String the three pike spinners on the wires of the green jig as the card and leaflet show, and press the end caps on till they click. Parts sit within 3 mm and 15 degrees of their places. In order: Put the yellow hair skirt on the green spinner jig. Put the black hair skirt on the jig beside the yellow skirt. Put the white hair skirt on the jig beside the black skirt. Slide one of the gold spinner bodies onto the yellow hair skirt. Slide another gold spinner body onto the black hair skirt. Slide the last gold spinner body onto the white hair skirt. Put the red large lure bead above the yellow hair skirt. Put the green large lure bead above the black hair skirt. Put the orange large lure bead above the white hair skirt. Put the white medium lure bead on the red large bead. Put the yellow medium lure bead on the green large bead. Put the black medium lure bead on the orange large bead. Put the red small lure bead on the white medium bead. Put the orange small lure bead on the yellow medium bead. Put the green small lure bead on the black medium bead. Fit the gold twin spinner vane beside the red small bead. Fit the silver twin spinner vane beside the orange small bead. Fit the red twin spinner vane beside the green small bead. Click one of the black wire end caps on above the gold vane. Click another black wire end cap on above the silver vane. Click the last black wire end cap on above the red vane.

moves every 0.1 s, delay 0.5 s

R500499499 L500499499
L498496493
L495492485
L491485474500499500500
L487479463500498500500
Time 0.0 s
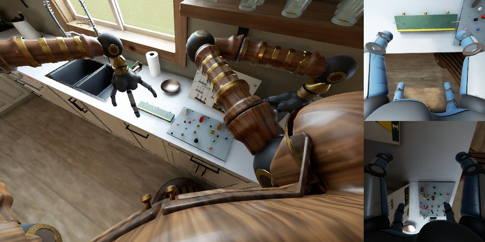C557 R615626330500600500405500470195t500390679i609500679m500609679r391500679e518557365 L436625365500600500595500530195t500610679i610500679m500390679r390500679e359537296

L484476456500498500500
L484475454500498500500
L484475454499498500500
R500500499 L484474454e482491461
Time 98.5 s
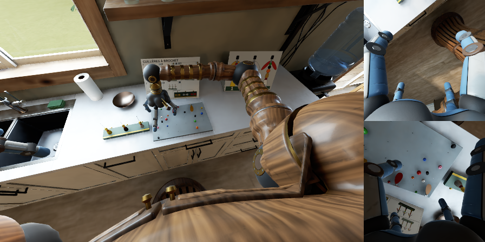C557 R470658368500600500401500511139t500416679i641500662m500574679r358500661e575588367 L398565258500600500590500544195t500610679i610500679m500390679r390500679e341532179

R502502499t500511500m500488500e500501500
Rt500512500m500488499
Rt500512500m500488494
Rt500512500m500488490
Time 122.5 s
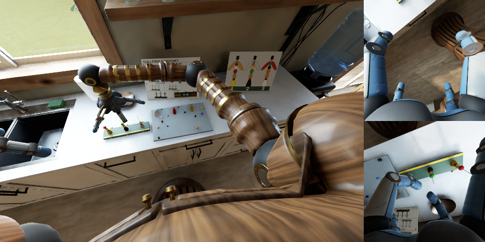C557 R419643348500600501434499575025t500478663i646500658m500523663r354500658e525584365 L398565258500600500590500544195t500610679i610500679m500390679r390500679e342532179

R553508501499502499500
R553508501e548508496
R553509501500501499500e549505494
R552509501500501499500e550504492
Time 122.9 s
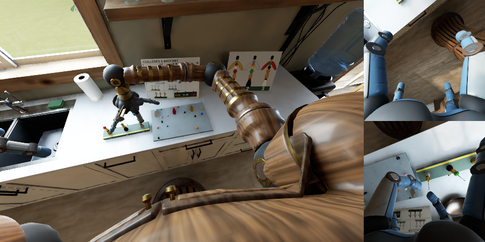C557 R442646349499600501436499577025t500478663i646500658m500523663r354500658e547589368 L398565258500600500590500544195t500610679i610500679m500390679r390500679e341532179

R552509501499501499500
R552509502499502499500
R553509501
R553509501500501499500e551502479
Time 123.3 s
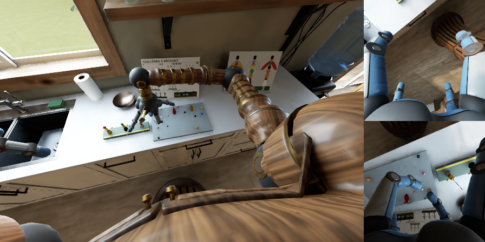C557 R467650350499600501437499578025t500478663i646500658m500523663r354500658e570593366 L398565258500600500590500544195t500610679i610500679m500390679r390500679e341532179

R551509501500501499500e550500477
R549508501500502499500e547500475
R546508501e543499474
R542509501e538499474
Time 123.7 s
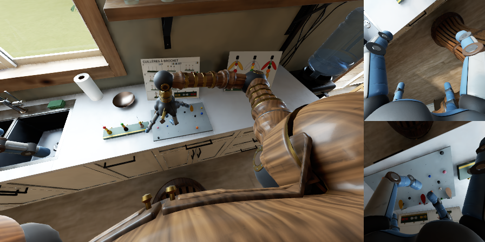C557 R487653350499600500439499579025t500478663i646500658m500523663r354500658e594596359 L397565258500600500590500544195t500610679i610500679m500390679r390500679e341532179

R535509501500501499500e531500477
R529509501e525500480
R523509500e519500483
R517510500e513502487
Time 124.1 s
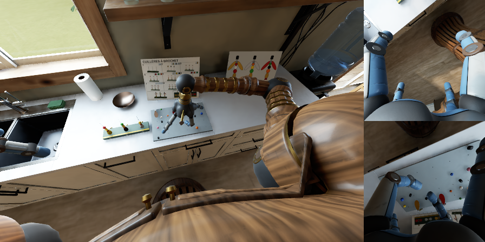C557 R509658351499600500441499580025t500478663i646500658m500523663r354500658e615596347 L397565258500600500590500544195t500610679i610500679m500390679r390500679e341532179

R509509499e506503493
R503507499500501500500e501502498
R501503500e499501500
hold
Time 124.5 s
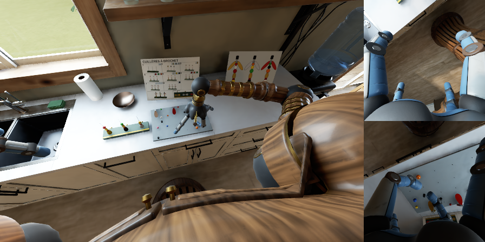C557 R523662352500600500441500581025t500478663i646500658m500523663r354500658e627597337 L397565258500600500590500544195t500610679i610500679m500390679r390500679e340532179

hold
hold
hold
R500507499
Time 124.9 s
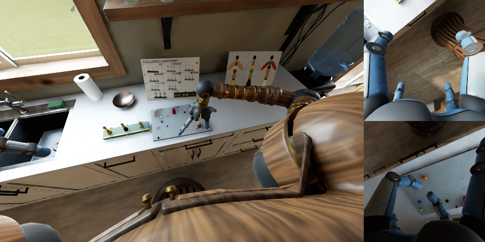C557 R527666352500600500442500581025t500478663i646500658m500523663r354500658e629598335 L397565258500600500590500544195t500610679i610500679m500390679r390500679e340532180

R500516498
R501524498
R501528499500500500500
R501526500
R500520499
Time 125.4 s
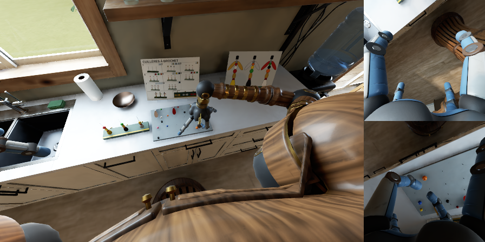C557 R527667352500600500442500581025t500478663i646500658m500523663r354500658e629598335 L397565258500600500590500544195t500610679i610500679m500390679r390500679e341532179

R500515499
R501511499
R501506499
hold
